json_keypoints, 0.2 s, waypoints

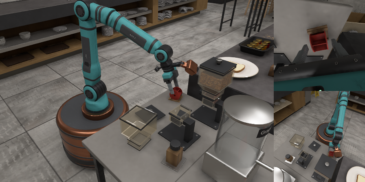R 689 -1 65, 34 1 -94, -3 100 0, 72. Camera 1035 -1035 752, -42 72 -54, 87 49 -3
{"arm": {"points": [648.2, -1.7, 177.8, 690.1, -46.9, 65.0, 687.8, 45.1, 64.8]}}

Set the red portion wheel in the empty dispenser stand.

{"arm": {"points": [648.0, -1.5, 177.5, 689.5, -26.7, 64.7, 688.2, 25.2, 64.6]}}
